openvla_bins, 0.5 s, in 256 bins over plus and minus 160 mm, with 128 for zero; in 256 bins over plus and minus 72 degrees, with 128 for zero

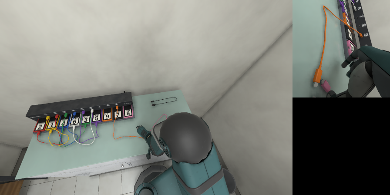R -9 233 764, 17 17 97, -80 -55 24, 43, tips 16 7 119, 15 86 119, 6 43 74. Base. Head 60 55. Camera 784, 0 -57 -82

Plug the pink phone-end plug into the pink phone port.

123 131 144 124 129 127 43 128 143 125 129 114 125 128 128 126 128 128 128 128 128
